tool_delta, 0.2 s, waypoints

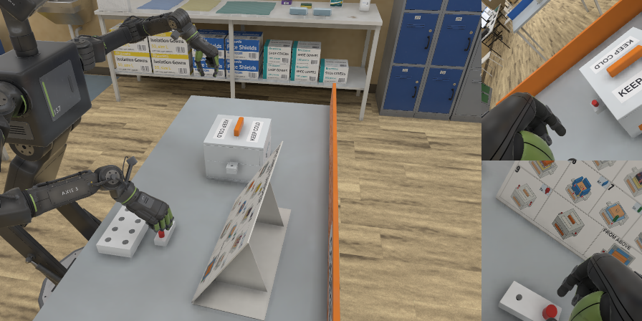R -250 801 829, 2 99 12, 98 0 -20, 17, tips 15 24 124, 16 70 125, 6 43 74, -10 40 66, -21 39 59. L -133 567 1426, 1 100 -1, -98 1 20, 19, tips 15 -23 124, 15 -70 126, 7 -43 74, -10 -40 66, -21 -39 60. Base. Camera 865, -1 57 82, 100 1 0

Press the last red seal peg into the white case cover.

R500500500500500500501t500500500i500500500m500500500r500500500l500500500 L499503501499500499500t500500500i500500500m500500500r500500500l500500500
